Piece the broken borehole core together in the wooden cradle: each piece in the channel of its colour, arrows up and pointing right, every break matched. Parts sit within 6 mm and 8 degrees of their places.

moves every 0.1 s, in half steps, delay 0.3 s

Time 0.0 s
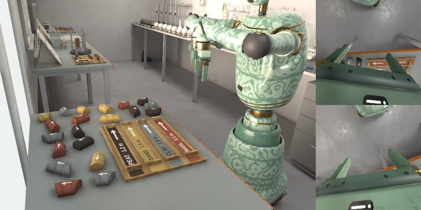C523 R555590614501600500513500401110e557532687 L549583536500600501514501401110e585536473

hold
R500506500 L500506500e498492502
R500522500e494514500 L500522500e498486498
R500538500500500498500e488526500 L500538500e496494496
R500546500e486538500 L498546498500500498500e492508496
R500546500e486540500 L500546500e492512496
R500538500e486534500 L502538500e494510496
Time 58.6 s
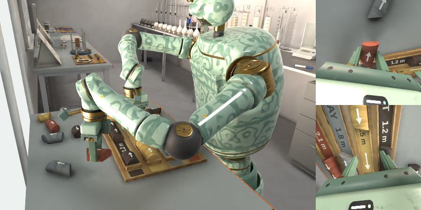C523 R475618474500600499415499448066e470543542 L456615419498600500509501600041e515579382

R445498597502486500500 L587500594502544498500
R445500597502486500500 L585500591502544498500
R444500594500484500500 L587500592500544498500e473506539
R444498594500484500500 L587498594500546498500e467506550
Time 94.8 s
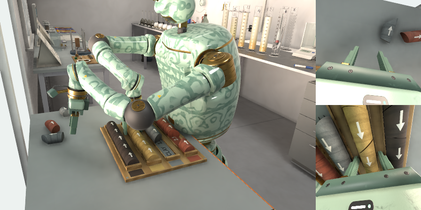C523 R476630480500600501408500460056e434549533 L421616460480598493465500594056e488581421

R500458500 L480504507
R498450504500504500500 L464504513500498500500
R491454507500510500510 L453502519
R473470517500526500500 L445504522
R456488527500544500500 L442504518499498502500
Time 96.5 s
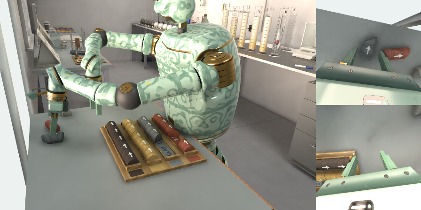C523 R431618506501600500453501588066e426548577 L399621467481598492463500593062e477575445

R408498552502586501500
R410500553500584500500
R421510547499574502500
R439518535501558503500
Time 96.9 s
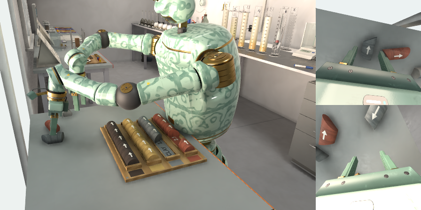C523 R408618519501600500526500596066e428551588 L399621467481598492463500593062e477575444

R457518525502542501500
R474514515500526500500
R489508506499512502500
hold
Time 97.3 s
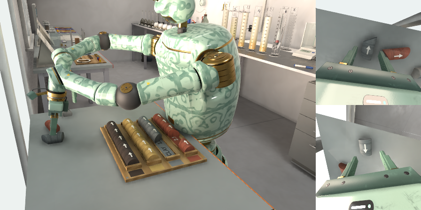C523 R393621528500600500568500573066e428554590 L399621467481598492463500593062e477575444

L502498501
hold
hold
hold
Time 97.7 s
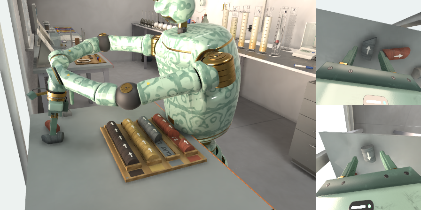C523 R389623530500600500577500564066e428555590 L399621467481598492463500593062e477575444

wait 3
R503512497 L502514501
R505528493 L504530502
R504534495 L504534502
R503530497 L503530499500502500500
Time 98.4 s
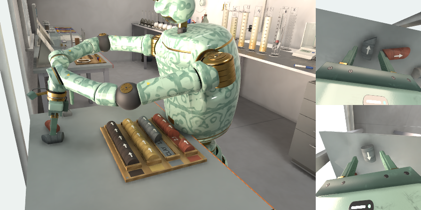C523 R389623529500600500577500564066e428555590 L399622467481598492463500593062e477575444

R503522499e500506496 L504524502
R502518501 L502518501
R502510501 L500510500
R502506501500500500467 L502504501500500500471
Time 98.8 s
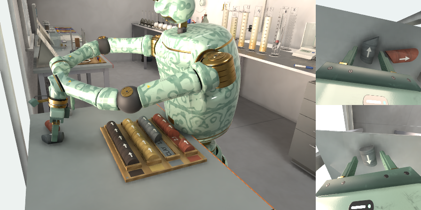C523 R390630529500600500577500564066e428559589 L400629467481598492464500593062e478579445

R500500500 L502500501
hold
hold
R500494500 L500496500
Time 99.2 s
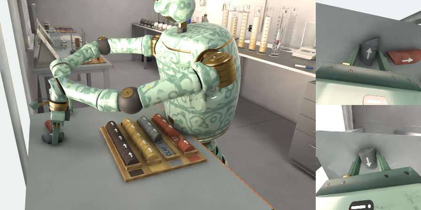C523 R390633529500600500577500564041e428560588 L400631467481598492464500593041e478580446

R500476500 L500478500
R503456499 L502456501
R507448499500498500500 L505446498
R513448495500492500500 L507448494500504500500
R528450481500476500500 L513448486500512500500
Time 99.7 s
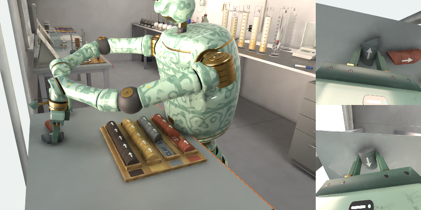C523 R390631529500600500577500564041e428559588 L400630467481598492464500593041e478579445

R546452470500460500500 L520450478500522500500
R566468454500440500500 L532462466501532498500
R582488442501426498500 L538476458501540498500
R588498438503420499500 L541488455501544498500
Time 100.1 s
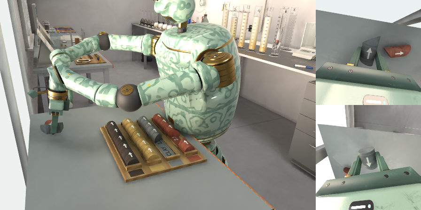C523 R394619526500600500568501574041e428551589 L402617465480598494470500595041e479576438

R588498438500420500500 L542496453501544498500
R590498439500420500500 L541500455501544498500
R590500439500420500500 L541500457500542500500
R587500440500420500500 L536500461500536500500
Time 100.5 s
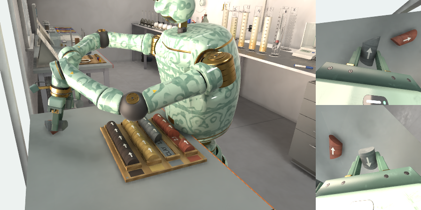C523 R411616513500600501518499598041e427549582 L409612456479598500500500600041e485579425

R588498438498420499500e499484436 L531498468499530497500
R589498440498422499500 L520498478499522497500
R590498439500420500500 L513498486500514500500
R588498438500420500500 L507498494
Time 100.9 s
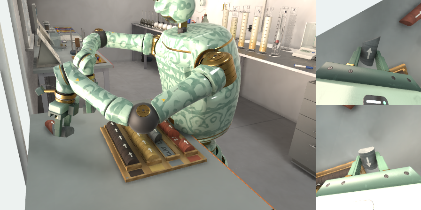C523 R431616500500600501457499590041e426546569 L417613446480598506529500596041e492583415

R587498440500422500500
R587498440500420500500 L502498501500500500500
R584498441500422500500
R575498447499432497500
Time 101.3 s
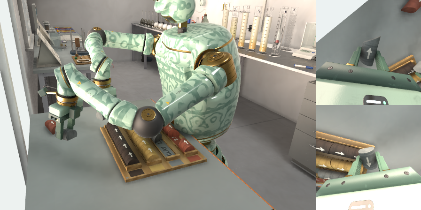C523 R450616486500600500413499549041e428544550 L420613444481598508537500593041e494583414

R562498457499446497500
R542498473498462499500
R527498483500476500500
R513498490500488500500
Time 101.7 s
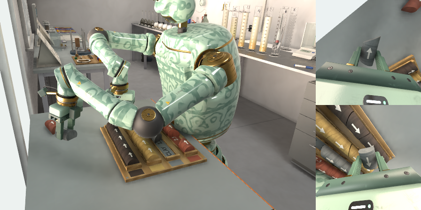C523 R467616474500600501400500496041e435543534 L420613444481598508538500593041e494583414

hold
hold
R501498503
B500501501
